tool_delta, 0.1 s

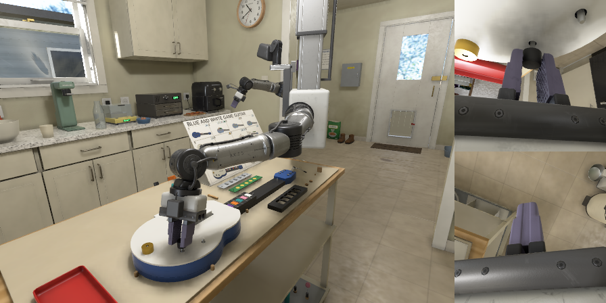R 40 165 1776, -51 85 12, 16 -4 99, 0. L -118 345 497, -11 94 -31, 94 0 -35, 20. Base. Camera 436, -1 27 96, 100 3 0

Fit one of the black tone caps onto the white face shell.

R500500500 L502500506501499500480
